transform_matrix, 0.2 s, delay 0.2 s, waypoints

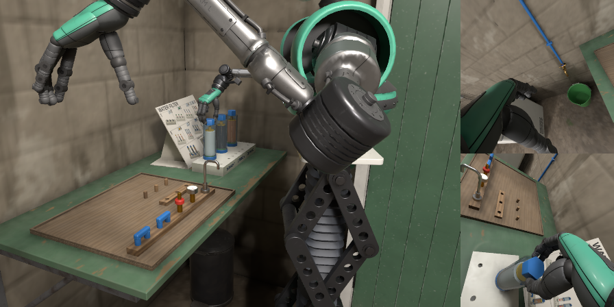R 378 -556 215, 0 0 -100, 73 69 0, 35, tips 15 21 124, 23 73 125, 6 70 126, -10 40 66, -21 39 59. L 419 426 461, 0 0 -100, -100 0 0, 96, tips 15 12 123, 21 -106 124, 4 -106 125, -13 -107 122, -28 -104 102. Base. Camera 173 944 542, 7 -95 -30, -100 -8 1
right matrix: -0.686 0.728 0.003 0.378 0.728 0.686 0.002 -0.556 0.000 0.004 -1.000 0.215; gripper: 0.035; thumb: 0.015 0.021 0.124; index: 0.023 0.073 0.125; middle: 0.006 0.070 0.126; ring: -0.010 0.040 0.066; little: -0.021 0.039 0.059
left matrix: 0.000 -1.000 -0.001 0.419 -1.000 0.000 0.000 0.426 0.000 0.001 -1.000 0.461; gripper: 0.096; thumb: 0.015 0.012 0.123; index: 0.021 -0.106 0.124; middle: 0.004 -0.106 0.125; ring: -0.013 -0.107 0.122; little: -0.028 -0.104 0.102
base: 0.000 0.000 0.000

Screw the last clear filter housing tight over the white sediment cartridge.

right matrix: -0.229 0.973 0.005 0.376 0.973 0.229 0.002 -0.558 0.001 0.005 -1.000 0.215; gripper: 0.017; thumb: 0.016 0.043 0.119; index: 0.023 0.062 0.123; middle: 0.006 0.060 0.122; ring: -0.010 0.040 0.063; little: -0.020 0.039 0.056
left matrix: 0.000 -1.000 0.000 0.418 -1.000 0.000 0.000 0.426 0.000 0.000 -1.000 0.462
